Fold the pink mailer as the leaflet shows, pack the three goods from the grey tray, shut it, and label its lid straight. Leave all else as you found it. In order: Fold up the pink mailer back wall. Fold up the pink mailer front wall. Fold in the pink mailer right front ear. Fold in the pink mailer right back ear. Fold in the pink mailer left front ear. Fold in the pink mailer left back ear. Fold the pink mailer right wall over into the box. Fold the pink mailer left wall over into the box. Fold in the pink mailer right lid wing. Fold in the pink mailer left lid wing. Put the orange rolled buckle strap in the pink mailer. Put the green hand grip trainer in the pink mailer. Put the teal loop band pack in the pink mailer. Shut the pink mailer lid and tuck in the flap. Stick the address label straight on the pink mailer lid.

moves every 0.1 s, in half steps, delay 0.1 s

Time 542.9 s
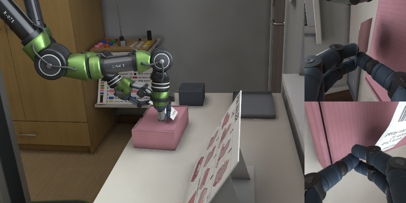C521 R498638563507583555524445580000t500496644i512504647m488504646e412576546 L487631587590534472467594510000t500507644i512496646m488496646e373589652

hold
hold
hold
L499498502
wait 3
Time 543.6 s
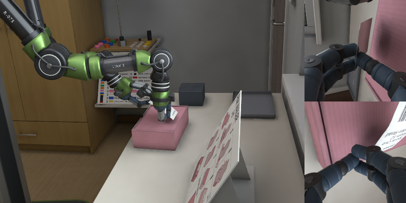C521 R498638563507583555524445580000t500496644i512504647m488504646e412576546 L487630587590534472467594510000t500507644i512496646m488496646e373589652

hold
hold
hold
hold
hold
hold
hold
hold
hold
Lt500481490
hold
hold
hold
hold
hold
hold
hold
hold
hold
hold
hold
hold
hold
hold
hold
hold
hold
hold
hold
Lm500520489
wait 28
R505504531 L499516502
R512510560500502500500 L497532501t500482491m500520488
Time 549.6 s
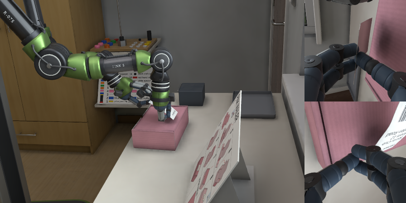C521 R498638563507583555524445580000t500496644i512504647m488504646e412576546 L487631587590534472467594510000t500508644i512496646m488496646e373589652

R518514577 L493540505503500506500
R516514572 L485536505504502514500
R511518553 L480534507505502519500
R506520534 L480532507506500517500
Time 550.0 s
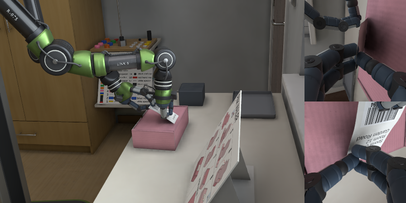C521 R501641576508584554525446580000t500496644i512504647m488504646e416573551 L486637588588539472463592512000t500508645i512496646m488497646e374589652

R504522521 L482528503504500516500
R503522515 L485522503505500515500
R504520514 L492514502503500511500
R502518513
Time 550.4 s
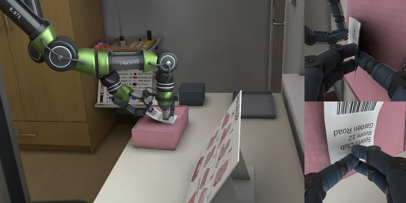C521 R502645580508583555525445580000t500496644i512504647m488504646e418571552 L483643589583549474454587515000t500508645i512496646m488497646e375589651

R499518509
R498520503 L497498501
R497520501
R498520499t500506496i500492496m500492496
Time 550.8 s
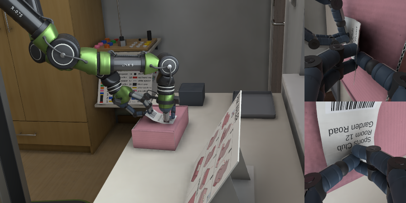C521 R503648581508583555525445580000t500498644i512504647m488505646e420570553 L483643589583550474452587515000t500508645i512496646m488497646e375589651

Rt500506497i500488495
Rt500501499i500491497m500494498
Rt500499501i500494498m500495499
Rt500500501i500494498
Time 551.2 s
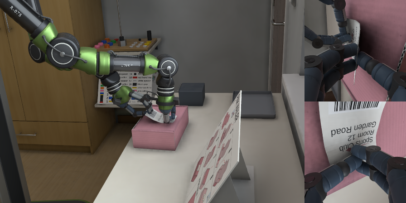C521 R503648581508583555524445580000t500500642i512504646m488506645e420570553 L483643589583550474453587515000t500508645i512496646m488497646e376589650

R497516501
L500496500501500503500t500486493i500512494m500515492
R497522501 L511486497504500509500t500495498i500504498m500505498
R497526501 L522476494505500519500t500501500i500499500m500499500
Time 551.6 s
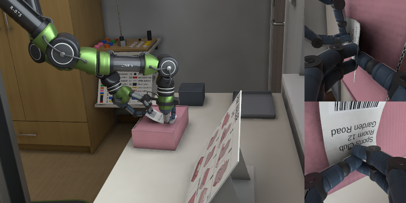C521 R503648581509583555524445580000t500500642i512504647m488507646e420569553 L483643589582551474452586515000t500508645i512496646m488497646e377589650

R496528502 L520480493507500527500t500502500i500498500m500498500
L514494496508500530500t500503500i500497500m500497500
L508508498509500528500t500504500i500496500m500496500
L505510499507500525500t500514500i500486500m500486500
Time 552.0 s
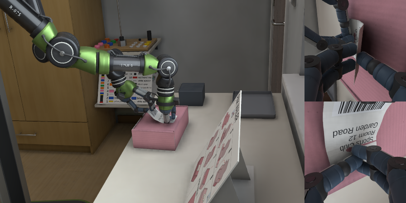C521 R503649581509583555524444579000t500500642i512504647m488507646e421569553 L485641588574563477439577519000t500511645i512494646m488494646e385587645

L503508499504500516500t500520500i500483501m500482501
L499504502t500520500
L492504502t500515499
L488502505t500509499
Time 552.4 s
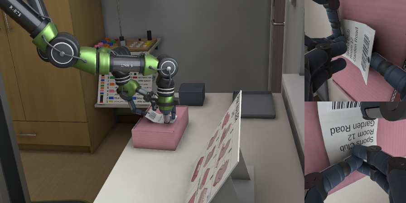C521 R503649581509583556524444579000t500501642i512505647m488507646e420569553 L485642588568570479433571521034t500530645i512478647m488478647e387586643

L479502509
L471500511t500504500
L468496512500500500500t500496501
L472498509499500497500t500491501
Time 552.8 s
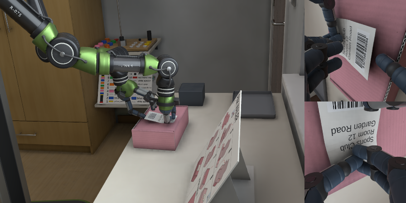C521 R503649581509583556524444579000t500501642i512505647m488507646e420569553 L482642589568570479433571521042t500536644i512476647m488476647e385587645

L482502508t500491501
Lt500494500
hold
L503500499
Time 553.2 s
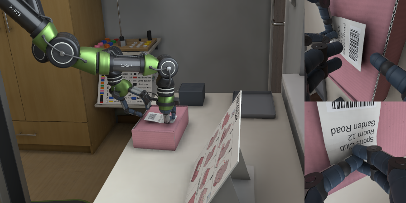C521 R503649581509583556524444579000t500501642i512505647m488507646e421569553 L478642590569569478434572521033t500526646i512476647m488476647e381588647

hold
L500500504498500499500
L483496525498500492500
R496524502 L468492551495500485500
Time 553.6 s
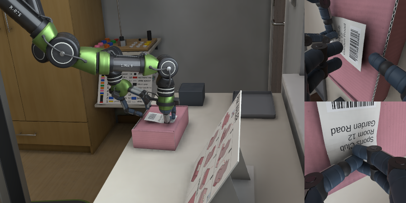C521 R503649581509583556524444579000t500501642i512505647m488507646e421569553 L478641591569569478434573520033t500526645i512476647m488476647e379588648

R495510504 L467486578495500481500
R495496504 L477482595494500483500
R493484505 L491476608496500486500
R485476505 L497474614497500489500
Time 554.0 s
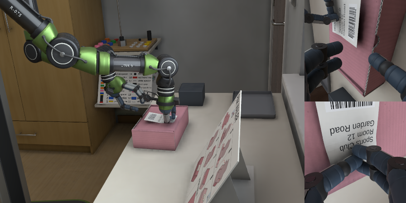C521 R503648581509583555524445580000t500500643i512504647m488506646e420570553 L473639602575562476441579518033t500526645i512476647m488476647e368589656

R461476512i500496498 L498474603499500490500
R438486515i500496498m500496499 L498480584498500492500
R443512515t500503499 L499486550
R467532509t500504498i500495497m500495498 L500494523
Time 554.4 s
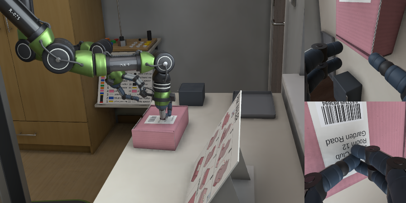C521 R498645583508584554525446580000t500497644i512503647m488505646e413575553 L473635620578557474446582517033t500526645i512476647m488476647e357588659

R488532505 L500500504501498498500
R497516501
R495494501t500503499i500491497m500494498
R486478504t500501500i500493498m500496499
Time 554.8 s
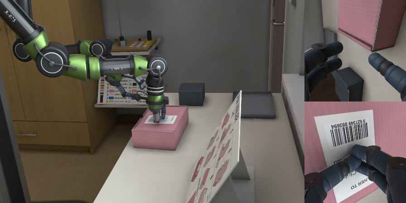C521 R493648584508583555525445580000t500499643i512504646m488505646e409577553 L473634623579556475447583517033t500526645i512476647m488476647e356588659

R463474511t500501500i500496498
R443482515t500501500i500498499m500498499
R445510515i500498498
R467530509t500502499i500496498m500497499
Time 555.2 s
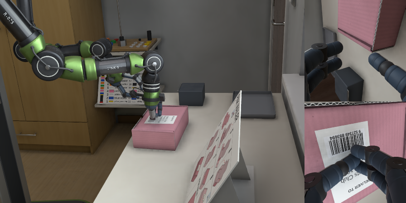C521 R489645586508584554525446580000t500497644i512503647m488504646e404580553 L474634623579556475447583517033t500526645i512476647m488476647e356588659

R488530505t500503499
R497516501t500504498i500495498m500495498
R498492499t500504498i500491497m500494497
R499472502503500499500t500501500i500493498m500496498
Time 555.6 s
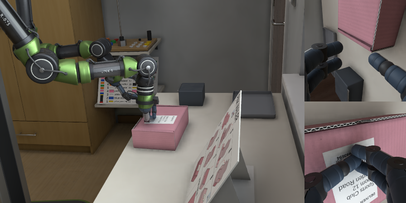C521 R484649587508583555525445580000t500499643i512504647m488505646e401581553 L473634623579556475447583517033t500526645i512476647m488476647e356588659

R499454509512502495500t500500501i500497498m500497499
R498444515522504490500t500501500
R494448518529504486500t500501499i500498498m500498499
R497454517529502486500
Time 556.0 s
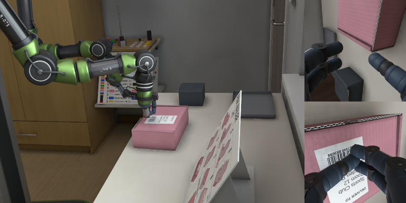C521 R485641589512578561524438575000t500497644i512504647m488505646e396583551 L474634623579556475447583517033t500526645i512476647m488476647e356588659

R498470511519502490500t500503498i500496498m500496498
Rt500506497i500493497m500494497
R499496502503500499500t500505498i500494497m500495498
Rt500500501i500498499m500499499
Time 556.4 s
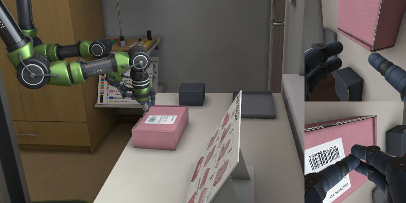C521 R485636591517571569521429568000t500498643i512503646m488504646e394584550 L473634623579556475447583517033t500526645i512476647m488476647e356588659

Rt500499501m500499500
Ri500499500
Rt500499500m500499500
R497500501i500499499
Rt500499500i500499499
hold
Rm500498499
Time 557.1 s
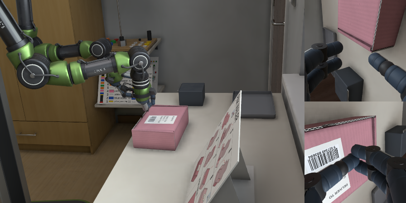C521 R485636591516571569521429567000t500496644i512504646m488505646e394584550 L473634623579556475447583517033t500526645i512476647m488476647e356588659

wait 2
R480480470t500496501i500503500m500502500 L504482514t500508500i500491499m500492499
R463460440501502498500t500482503i500516502m500516502 L508468530t500516500i500483499m500483499
R448452414502508492500t500468502i500526501m500525501 L511456541i500484500m500484500
R440456408504512486500t500467501i500529501m500529501 L511456541
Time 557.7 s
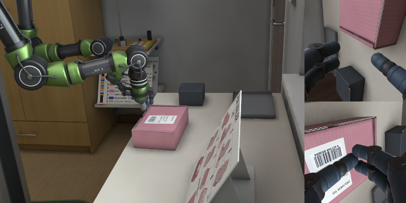C521 R481632585517570569521429567007t500487646i512511647m488511647e387586547 L475631626579556475447583516052t500535646i512466646m488466646e356588658

R438464404506516482500t500475499i500522500m500521500 L510462536
R440468408506516482500t500487499i500517499m500516499 L507470527
R450474423505514484500t500495499 L503482515
R462480441504510489500i500505499
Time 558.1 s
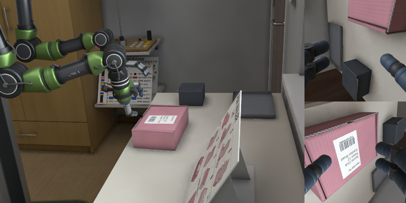C521 R472626570529566569520425563060t500459646i512536648m488535648e374588545 L476625632579556475447583517065t500541645i512459647m488459647e357588657

R478488466501506494500
hold
hold
hold
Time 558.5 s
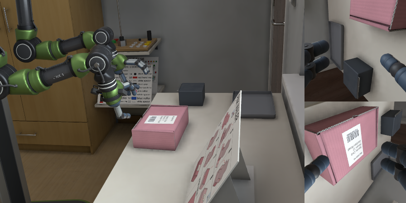C521 R467624562536564568519423561066t500457645i512541647m488540647e366589545 L476624633579556475447583517065t500542645i512459647m488459647e357588657

hold
hold
hold
hold
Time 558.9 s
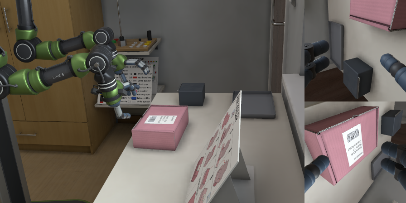C521 R467624562536564568519424562066t500457645i512541647m488541647e366589545 L476624633579556475447583517065t500542645i512459647m488459647e357588657

hold
hold
hold
hold
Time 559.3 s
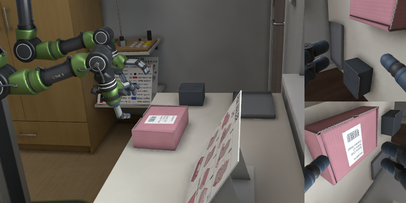C521 R467624562536564568519424562066t500457645i512541647m488541647e366589545 L476624633579556475447583517065t500542645i512459647m488459647e357588657

done
